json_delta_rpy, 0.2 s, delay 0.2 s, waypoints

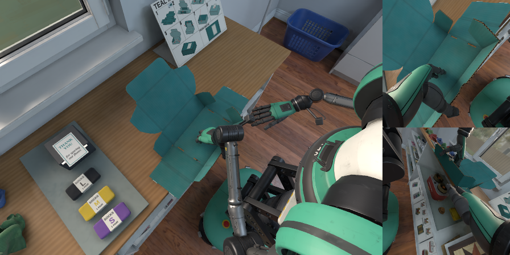R 238 -249 759, 15 19 -97, 61 75 24, 29, tips 56 104 74, 27 143 97, 4 154 102, -17 144 97, -40 123 85. L 346 20 815, -29 7 -95, -92 24 30, 96, tips 15 9 123, 21 -104 125, 3 -119 122, -13 -107 122, -28 -105 102. Base. Camera 248 317 1545, 27 -37 -89, -77 -64 3

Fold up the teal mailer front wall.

{"right": {"position": {"x": 1.1, "y": 0.2, "z": -0.2}, "grip": 0.30, "thumb": {"thumb_x": -0.7, "thumb_y": 0.5, "thumb_z": 0.0}, "index": {"index_x": -0.2, "index_y": -0.1, "index_z": 0.2}, "middle": {"middle_x": -0.1, "middle_y": -0.2, "middle_z": 0.3}, "ring": {"ring_x": -0.2, "ring_y": 0.5, "ring_z": 0.3}, "little": {"little_x": -0.5, "little_y": -1.6, "little_z": 1.5}}, "left": {"position": {"x": -5.3, "y": 1.6, "z": -8.9}, "rotation": {"roll": 0.6, "pitch": 2.8, "yaw": 0.3}, "grip": 0.94, "thumb": {"thumb_x": -1.5, "thumb_y": -0.9, "thumb_z": -0.2}, "index": {"index_x": -0.2, "index_y": -1.5, "index_z": -0.4}, "middle": {"middle_x": 2.6, "middle_y": 29.8, "middle_z": 5.5}, "ring": {"ring_x": 0.5, "ring_y": 0.2, "ring_z": 0.3}, "little": {"little_x": -0.3, "little_y": -1.0, "little_z": -0.5}}, "base": {"forward": -0.1, "left": -0.1, "turn_left": 0.0}}
